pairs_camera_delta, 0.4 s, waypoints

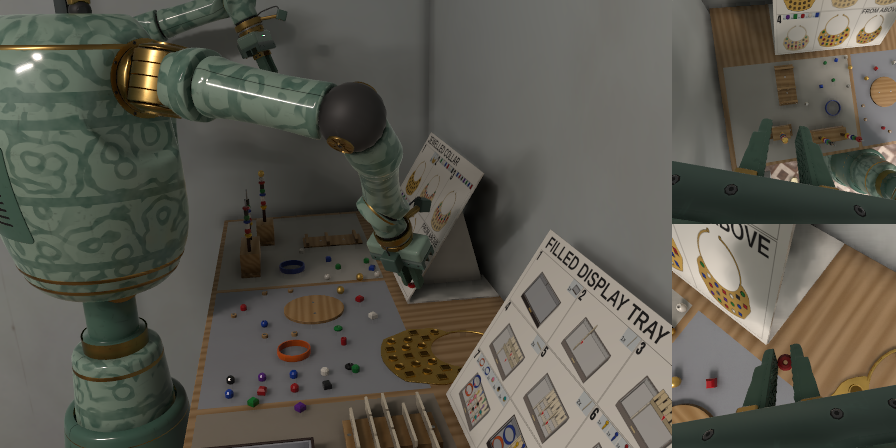R 149 108 1278, 32 67 66, 82 16 -56, 15. L -152 -352 1616, 41 89 20, -24 32 -92, 26. Base. Camera 591, -4 -95 -32

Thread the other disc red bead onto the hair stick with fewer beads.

R: position x=-86 y=-48 z=-5 rotation rx=+0.2 ry=-3.4 rz=-0.8 grip=-2 | L: position x=+0 y=+0 z=+0 | base forward=+0 left=+0 turn_left=+0.0
